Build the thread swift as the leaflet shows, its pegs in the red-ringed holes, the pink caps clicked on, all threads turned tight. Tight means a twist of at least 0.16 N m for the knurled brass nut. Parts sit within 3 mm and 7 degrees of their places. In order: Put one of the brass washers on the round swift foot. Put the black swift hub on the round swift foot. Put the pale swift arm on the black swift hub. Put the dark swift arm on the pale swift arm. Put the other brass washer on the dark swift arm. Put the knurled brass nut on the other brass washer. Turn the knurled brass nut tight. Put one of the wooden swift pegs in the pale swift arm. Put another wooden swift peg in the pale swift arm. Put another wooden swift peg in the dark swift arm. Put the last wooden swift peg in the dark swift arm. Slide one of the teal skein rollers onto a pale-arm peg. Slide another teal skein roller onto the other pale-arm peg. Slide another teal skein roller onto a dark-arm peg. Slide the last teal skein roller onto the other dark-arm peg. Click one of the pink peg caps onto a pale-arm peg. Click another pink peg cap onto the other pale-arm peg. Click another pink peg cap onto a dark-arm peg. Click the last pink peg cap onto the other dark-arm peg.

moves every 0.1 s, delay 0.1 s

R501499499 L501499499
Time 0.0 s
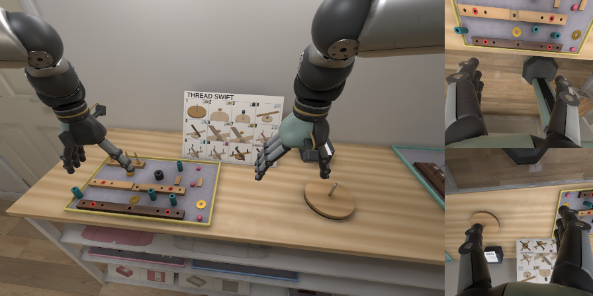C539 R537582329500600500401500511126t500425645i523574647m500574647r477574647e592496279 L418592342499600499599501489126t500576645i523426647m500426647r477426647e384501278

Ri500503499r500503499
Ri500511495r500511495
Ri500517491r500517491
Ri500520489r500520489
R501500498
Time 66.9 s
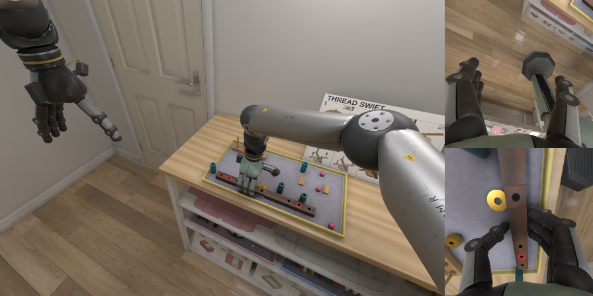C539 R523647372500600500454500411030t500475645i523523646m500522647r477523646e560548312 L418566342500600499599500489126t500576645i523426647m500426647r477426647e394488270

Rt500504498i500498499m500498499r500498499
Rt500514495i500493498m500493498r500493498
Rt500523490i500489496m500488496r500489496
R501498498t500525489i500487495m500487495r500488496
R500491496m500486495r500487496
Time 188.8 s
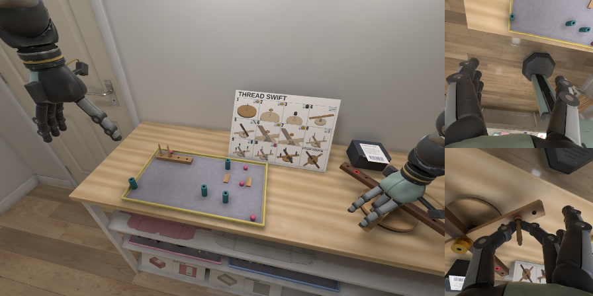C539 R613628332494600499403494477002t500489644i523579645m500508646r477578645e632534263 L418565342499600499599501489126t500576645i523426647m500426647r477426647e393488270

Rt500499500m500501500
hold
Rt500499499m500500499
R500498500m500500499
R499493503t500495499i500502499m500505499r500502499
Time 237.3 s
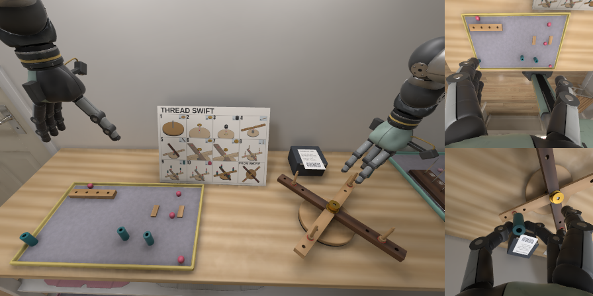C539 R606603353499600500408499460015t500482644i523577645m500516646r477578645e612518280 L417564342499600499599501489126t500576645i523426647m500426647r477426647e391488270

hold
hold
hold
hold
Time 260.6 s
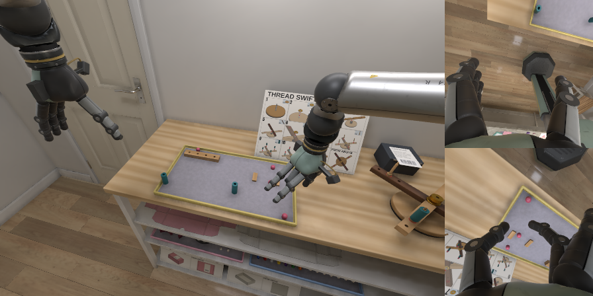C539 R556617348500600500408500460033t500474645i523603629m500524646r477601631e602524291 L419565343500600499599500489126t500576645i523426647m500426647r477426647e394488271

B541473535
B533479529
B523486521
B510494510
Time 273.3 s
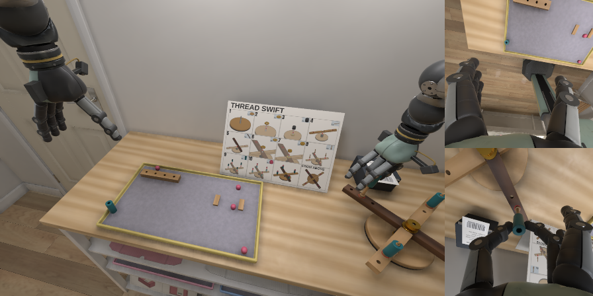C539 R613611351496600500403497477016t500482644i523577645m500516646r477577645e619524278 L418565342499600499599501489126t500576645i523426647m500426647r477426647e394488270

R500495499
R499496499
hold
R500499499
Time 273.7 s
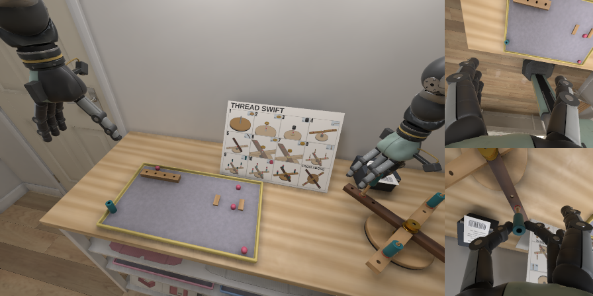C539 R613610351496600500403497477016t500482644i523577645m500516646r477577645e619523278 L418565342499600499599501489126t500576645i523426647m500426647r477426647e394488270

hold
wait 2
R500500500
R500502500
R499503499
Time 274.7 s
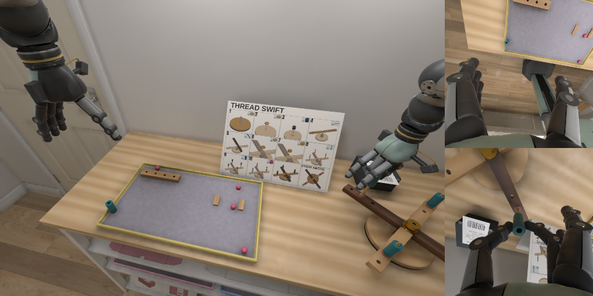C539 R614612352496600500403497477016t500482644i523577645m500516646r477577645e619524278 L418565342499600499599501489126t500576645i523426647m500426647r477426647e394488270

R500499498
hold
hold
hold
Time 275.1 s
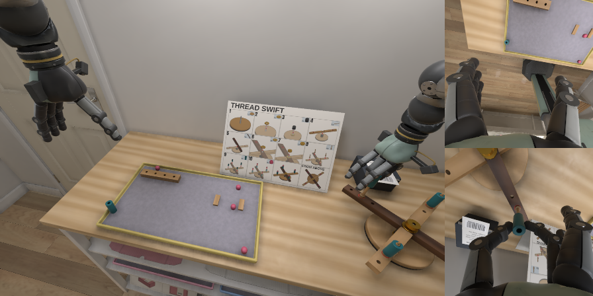C539 R614612352496600500403497477016t500482644i523577645m500516646r477577645e619524278 L418565342499600499599501489126t500576645i523426647m500426647r477426647e394488270

R500497499
R500494499
R499493499
R499495499
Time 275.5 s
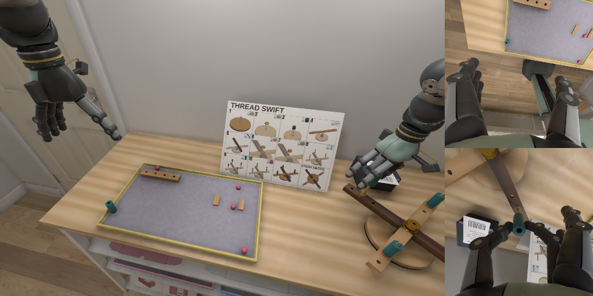C539 R614610352496600500403497477016t500482644i523577645m500516646r477577645e619524278 L418565342499600499599501489126t500576645i523426647m500426647r477426647e394488270

hold
hold
hold
R500498498499501500500
R500499497
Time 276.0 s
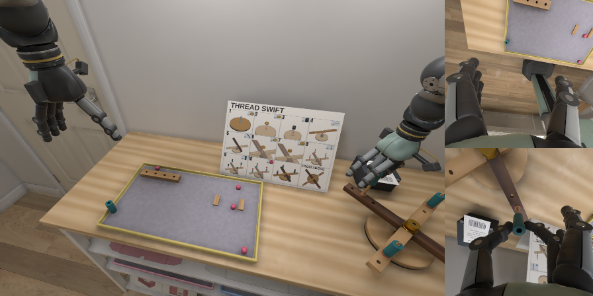C539 R614610352496600500403496477016t500482644i523577645m500516646r477577645e619523278 L418565342499600499599501489126t500576645i523426647m500426647r477426647e394488270

R500501497
R500503498
R500504499
R499504499
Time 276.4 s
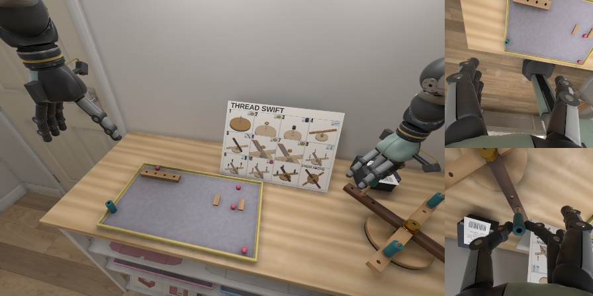C539 R614611351496600499403496478016t500482644i523577645m500516646r477577645e619523278 L418565342499600499599501489126t500576645i523426647m500426647r477426647e394488270

hold
hold
hold
hold
hold
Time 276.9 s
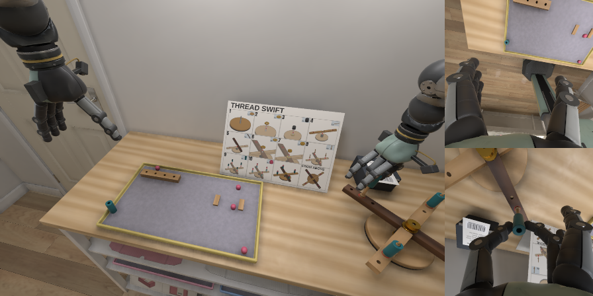C539 R614612351496600499403496478016t500482644i523577645m500516646r477577645e619524278 L418565342499600499599501489126t500576645i523426647m500426647r477426647e394488270

hold
R500498499
hold
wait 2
R500497498
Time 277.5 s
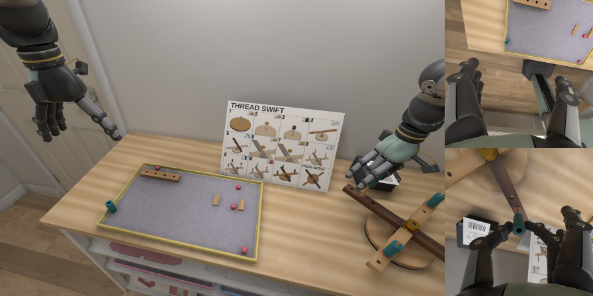C539 R614611351496600499403496478016t500482644i523577645m500516646r477577645e619524278 L418565342499600499599501489126t500576645i523426647m500426647r477426647e394488270

R499495498
R499494499
R500495499
R500496499
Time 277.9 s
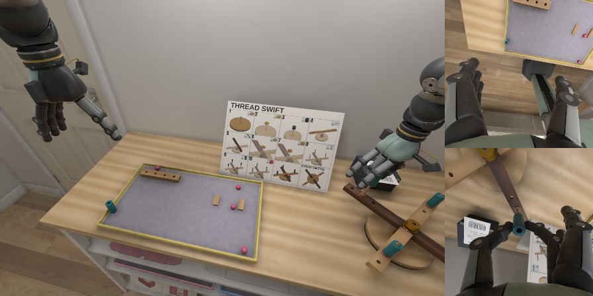C539 R614610351496600499403496478016t500482644i523577645m500516646r477577645e619523278 L418565342499600499599501489126t500576645i523426647m500426647r477426647e394488270

Rt500514494m500481492
hold
hold
R499500499
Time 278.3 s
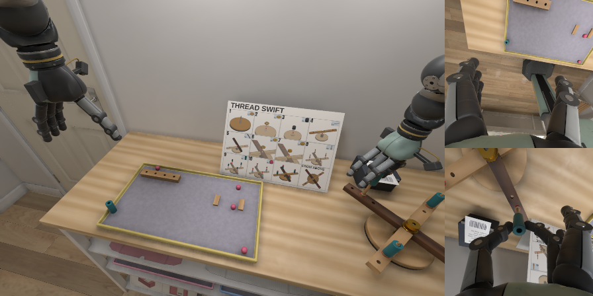C539 R614609351496600499403496478016t500483644i523577645m500516646r477577645e618523278 L418565342499600499599501489126t500576645i523426647m500426647r477426647e394488270

R499501500501499499500
R500503499
R500504498500500500500
R500504499
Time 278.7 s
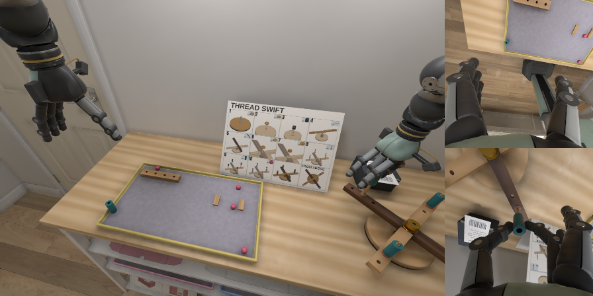C539 R614610351497600500403497477016t500483644i523577645m500516646r477577645e619523278 L418565342499600499599501489126t500576645i523426647m500426647r477426647e394488270

R499503499
R499502499
hold
hold
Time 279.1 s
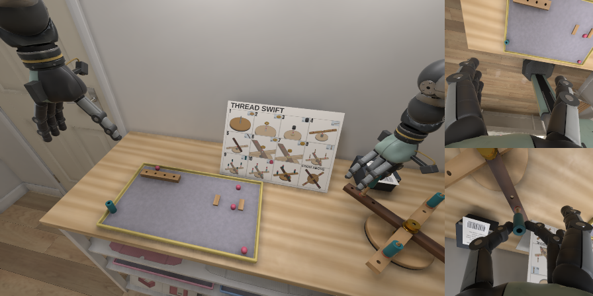C539 R614612351497600500403497477016t500483644i523577645m500516646r477577645e619524278 L418565342499600499599501489126t500576645i523426647m500426647r477426647e394488270

hold
R500508499e498501503
R500517499
R500519498
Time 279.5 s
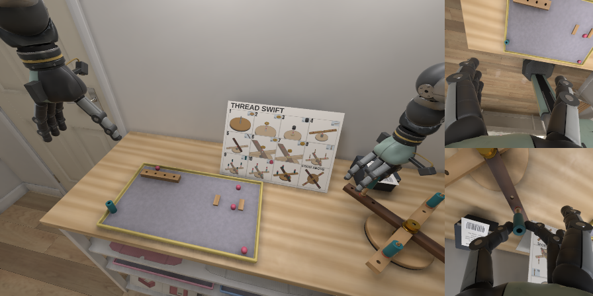C539 R614615352497600500403497477016t500483644i523577645m500516646r477577645e619524279 L418565342499600499599501489126t500576645i523426647m500426647r477426647e394488270

R500517499
R500512498
R500506498
R499503498
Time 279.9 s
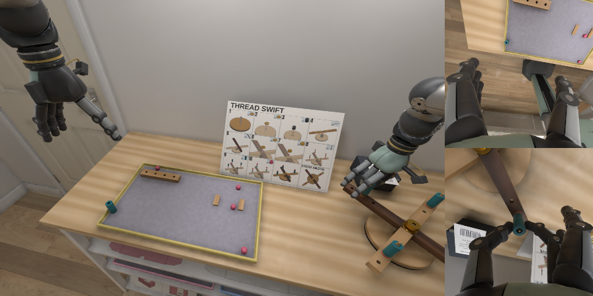C539 R614621351497600500403497477016t500483644i523577645m500516646r477577645e619528279 L418565342499600499599501489126t500576645i523426647m500426647r477426647e393488270

hold
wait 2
R500500499t500507498m500490497
Rt500501500m500499500
R500500499t500499500m500501500
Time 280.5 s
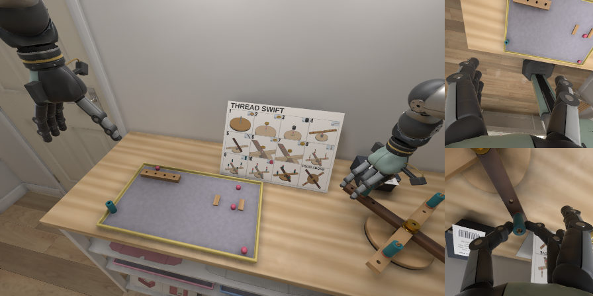C539 R614622351497600500403497477016t500483644i523577645m500516646r477577645e620528279 L418565342499600499599500489126t500576645i523426647m500426647r477426647e394488270

hold
Rt500499499m500500499
R499497499t500499499m500500499
R498488501t500495500i500502499m500505500r500502499
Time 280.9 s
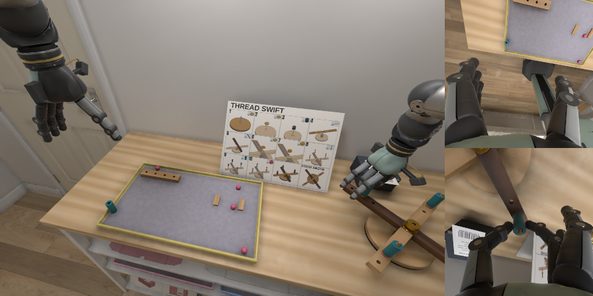C539 R614623351497600500403497477020t500481644i523577645m500518647r477577645e620529280 L418565342499600499599501489126t500576645i523426647m500426647r477426647e394488270

R497480504500501500500t500492501i500513493m500507500r500512494
R492482512500502500500t500493501i500517491m500506500r500517491
R486488519500503499500t500496501i500518489m500503500r500514492
R479495517500503499500i500513491r500513491
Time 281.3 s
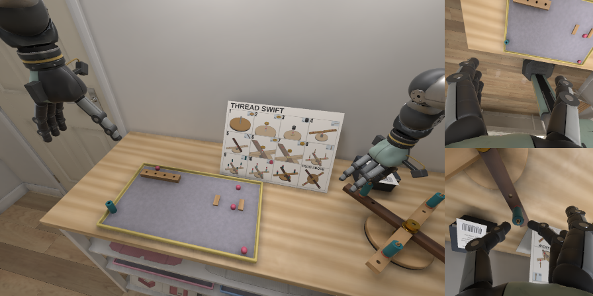C539 R612616355497600500402497479031t500475644i523587641m500524646r477586641e617526282 L418565342499600499599501489126t500576645i523426647m500426647r477426647e393488270

R472499510500504500500i500506495r500510492
R461500505500506499500i500508493r500508493
R450501502500508499500r500505496e484499513
R444503501500509499500i500504496e482500514
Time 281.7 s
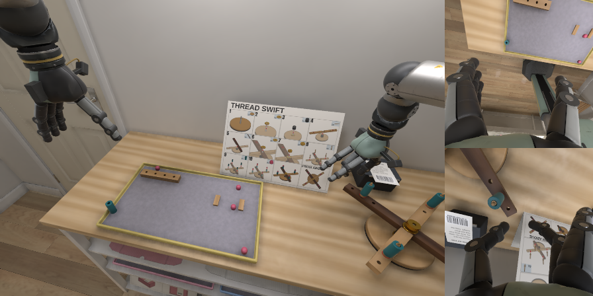C539 R600616360498600500401498485033t500474645i523597634m500525646r477600631e611526287 L418565342499600499599501489126t500576645i523426647m500426647r477426647e394488270

R444502502500509499500i500504497e479501516
R451502502500507499500
R460502501500506500500
R473501499500504500500
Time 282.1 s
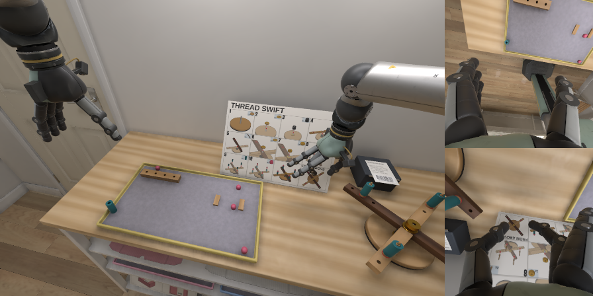C539 R576617361500600500400500498033t500474645i523600631m500525646r477603629e603526294 L418565342499600499599500489126t500576645i523426647m500426647r477426647e394488270

R484500499501502500500
R493500499
R499500498500501501500
hold
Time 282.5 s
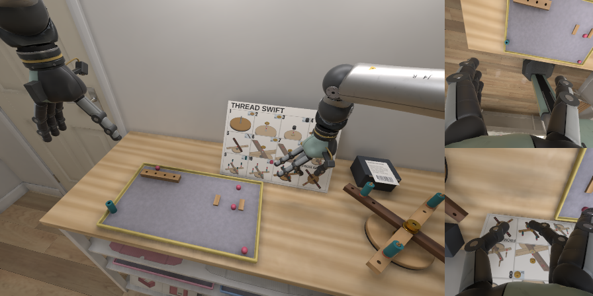C539 R568617362500600500400500502033t500474645i523602630m500525646r477602629e599526296 L418565342499600499599500489126t500576645i523426647m500426647r477426647e394488270

R501499499500500500500
hold
B499503507
B498510519
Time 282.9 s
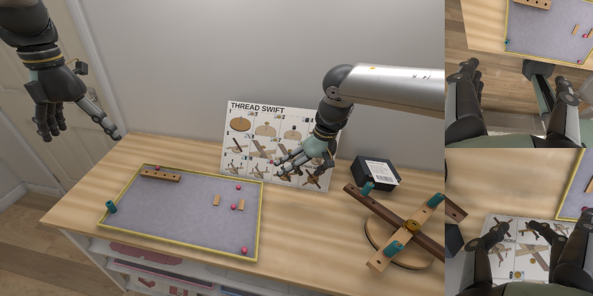C539 R568617361500600500400500503033t500474645i523602630m500525646r477602629e599526296 L418565342499600499599500489126t500576645i523426647m500426647r477426647e394488270

B496518532
B493525544
B491531555
B490536564
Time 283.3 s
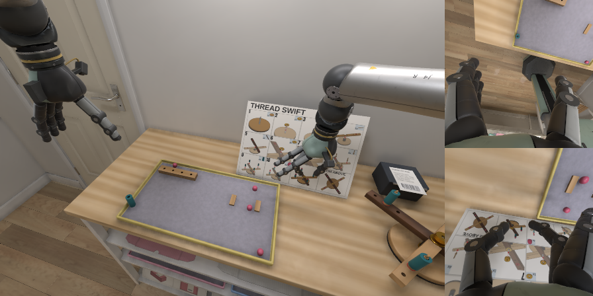C539 R567618361499600500400499503033t500474645i523602630m500525646r477602629e598526296 L417565342499600499599501489126t500576645i523426647m500426647r477426647e392488269

B489538569
B489539573
B488539574
B488539572
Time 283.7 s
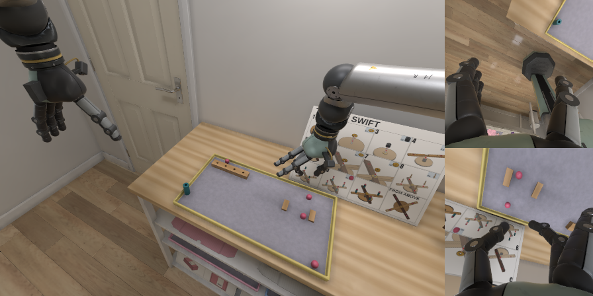C539 R568617361500600500400500503033t500474645i523602630m500525646r477602629e600526296 L418565342500600499599500489126t500576645i523426647m500426647r477426647e394488269

B489536567
B491533561
B492528552
B494522541
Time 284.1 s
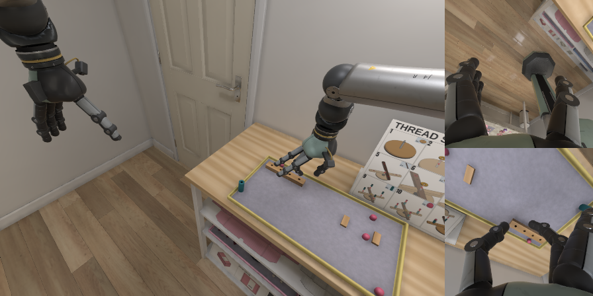C539 R568617361500600500400500503033t500474645i523602630m500525646r477602629e600526296 L418565342500600499599500489126t500576645i523426647m500426647r477426647e395488270

B496515527
B499508514
hold
hold
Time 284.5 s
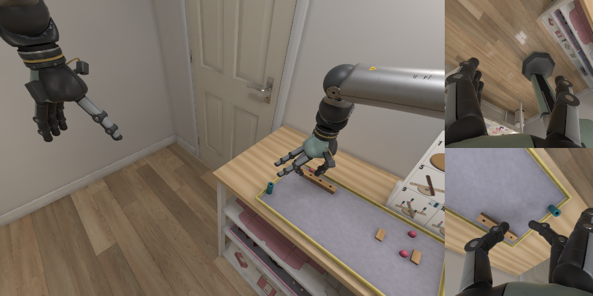C539 R569617362500600500400500503033t500474645i523602630m500525646r477602629e601527296 L419565342500600499599500489126t500576645i523426647m500426647r477426647e395488270

hold
hold
hold
hold
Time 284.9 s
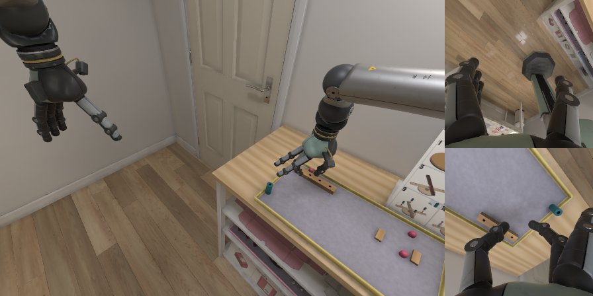C539 R567618361500600500400500503033t500474645i523602630m500525646r477602629e599526296 L418565342499600499599501489126t500576645i523426647m500426647r477426647e393488270

hold
hold
R491504501
R478509503
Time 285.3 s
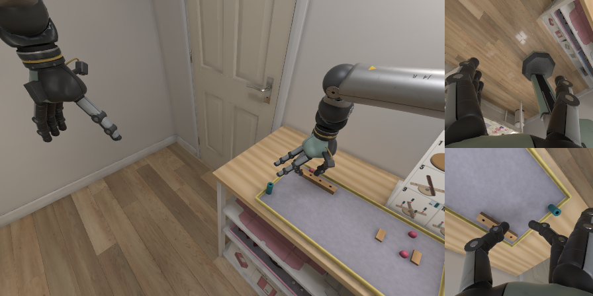C539 R568617361500600500400500503033t500474645i523602630m500525646r477602629e599526296 L418565342500600499599500489126t500576645i523426647m500426647r477426647e394488270

R465514506
R458516508
R459517508500499500500
R465515507
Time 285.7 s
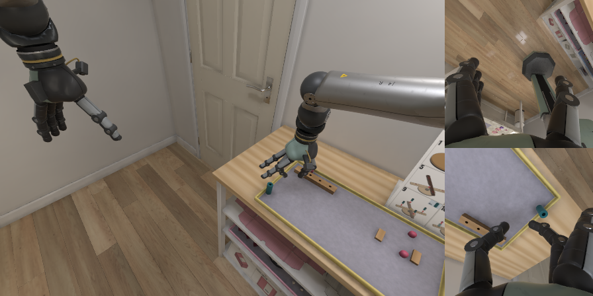C539 R554623364500600500400500503033t500474645i523602630m500525646r477602629e590530302 L418565342499600499599501489126t500576645i523426647m500426647r477426647e394488270

R475512504
R483511502
R492511501
R498511499
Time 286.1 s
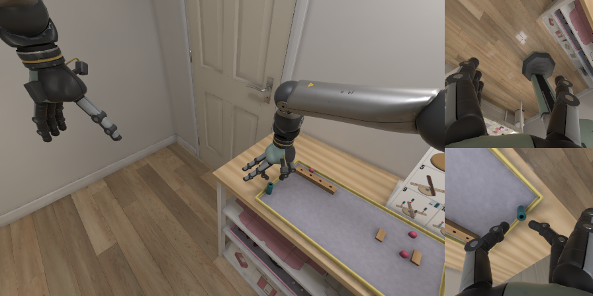C539 R542629367500600500400500502033t500474645i523602630m500525646r477602629e581535307 L418565342499600499599500489126t500576645i523426647m500426647r477426647e394488270

R501506499
hold
hold
hold
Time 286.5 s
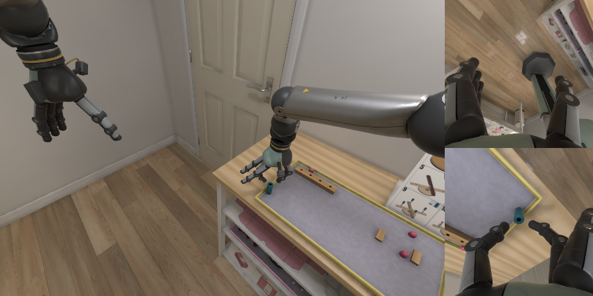C539 R541633367500600500400500502033t500474645i523602630m500525646r477602629e580537308 L418565342500600499599500489126t500576645i523426647m500426647r477426647e394488270

R500506498
R500513499e496506502
R501515499
R500513499
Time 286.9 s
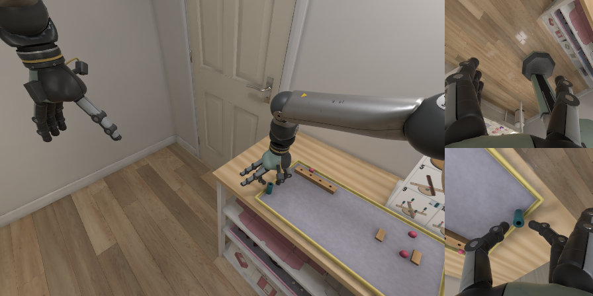C539 R541636367500600500400500502033t500474645i523602630m500525646r477602629e580538308 L418565342500600499599500489126t500576645i523426647m500426647r477426647e394488270

R501511498
R501507498
R501503499
hold
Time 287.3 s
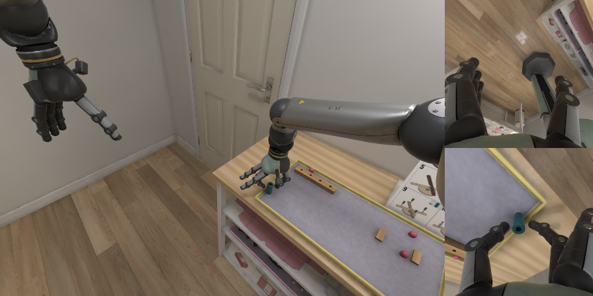C539 R541641367500600500400500502033t500474645i523602630m500525646r477602629e579541309 L418565342499600499599500489126t500576645i523426647m500426647r477426647e394488270

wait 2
R500500498t500503500i500501499m500497500
R500501498t500507500m500494500
Rt500510500m500491500
Rt500505500m500496500
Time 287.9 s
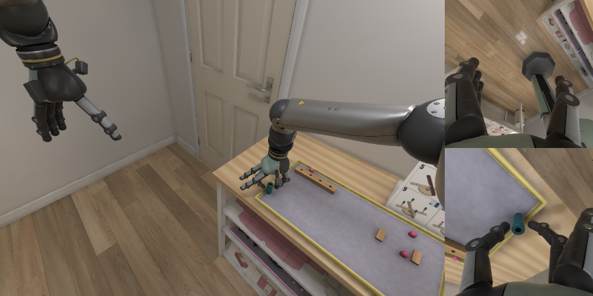C539 R540641367500600500400500502029t500476645i523601630m500523646r477602629e579541309 L418565342500600499599500489126t500576645i523426647m500426647r477426647e394488270

R501499499t500505500m500496500
Rt500502499m500497499
Rt500507497i500499500m500488496r500498502
Rt500512495i500496503m500480492r500495505
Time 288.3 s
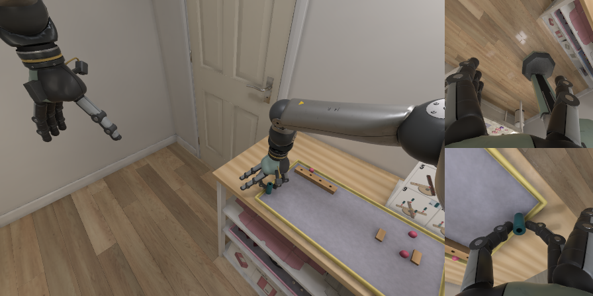C539 R541641367500600500400500502019t500481645i523601631m500518647r477602629e579541309 L418565342500600499599500489126t500576645i523426647m500426647r477426647e394488270

Rt500514495i500493505m500478491r500492506
R501498499t500514495i500494505m500479491r500493506
R502490498i500496503r500494505
R504483497r500493505
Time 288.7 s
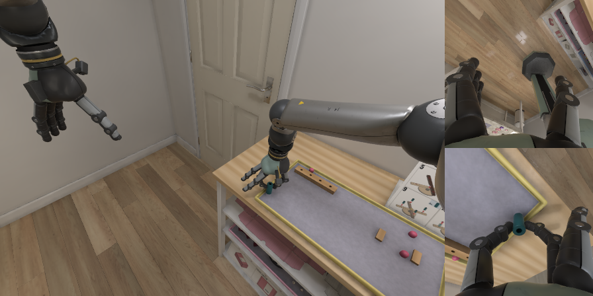C539 R541641367500600500400500502016t500483644i523591638m500516646r477595635e579541309 L418565342500600499599500489126t500576645i523426647m500426647r477426647e394488270

R512482495501498500500i500499501
R522484491500496500500
R536481487500494500500
R548478484500493500500e535482481
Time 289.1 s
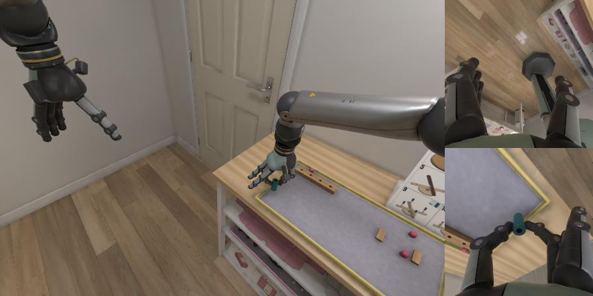C539 R546634365500600501400500499016t500483644i523590640m500516646r477585642e585537306 L418565342500600499599500489126t500576645i523426647m500426647r477426647e394488270

R554476482500492500500e538481476
R555475480500491500500e537484474
R556475480499491500500e534485472
R556475481499491500500e530486472
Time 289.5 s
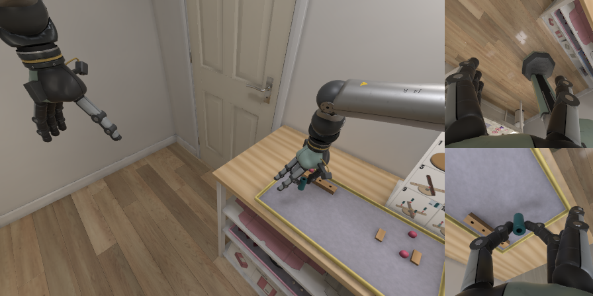C539 R568624358500600501401500487015t500483644i523588640m500516646r477584643e602529295 L418565342500600499599500489126t500576645i523426647m500426647r477426647e394488270

R554476481500491500500e527488472
R554475481500491500500e524489472
R553476481499491500500e519491474
R551477482500492500500e516492476
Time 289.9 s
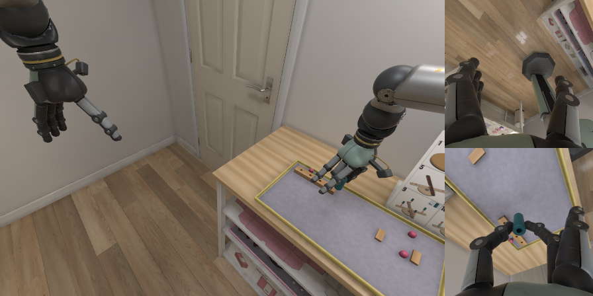C539 R592614350500600501404500473015t500483644i523588640m500516646r477584643e616523281 L418565342500600499599500489126t500576645i523426647m500426647r477426647e394488270

R544480485500493499500
R536483487500495499500
R524488491500496499500
R515492494
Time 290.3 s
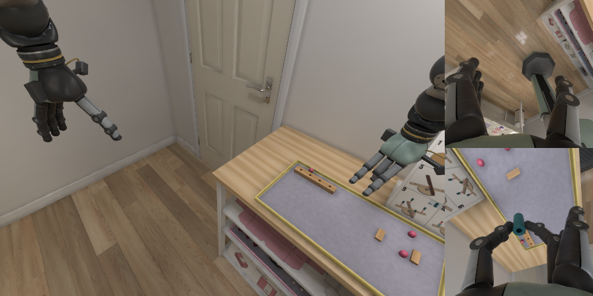C539 R612605344499600501407500463015t500483644i523588640m500516646r477584643e622520271 L418565342499600499599501489126t500576645i523426647m500426647r477426647e394488270

R507496497
hold
hold
R499499499
